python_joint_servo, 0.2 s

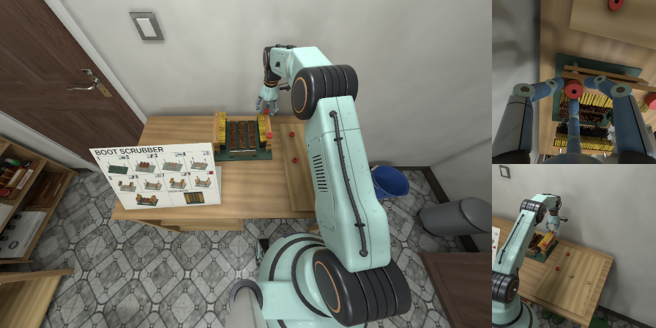R joints -9 55 54 -1 65 -153, 655 108 144, 1 0 -100, -96 29 -1, 38, tips 0 -27 147, 24 13 147, -23 13 146. Torso joints 308. Base. Head 0 62. Camera 34 210 741, 47 0 -88, 0 -100 0
arm.servo_j([-0.160, 0.968, 0.940, -0.013, 1.132, -2.678])
arm.gripper.move(0.038)
arm.move_thumb(0.000, -0.027, 0.147)
arm.move_index(0.024, 0.013, 0.147)
arm.move_middle(-0.023, 0.013, 0.146)
torso.move(0.308)
base.move(0.000, 0.000, 0.000)
head.move(0.001, 1.082)

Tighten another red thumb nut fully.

arm.servo_j([-0.163, 0.971, 0.934, -0.021, 1.137, -2.942])
arm.gripper.move(0.028)
arm.move_thumb(0.000, -0.022, 0.147)
arm.move_index(0.019, 0.010, 0.147)
arm.move_middle(-0.019, 0.011, 0.146)
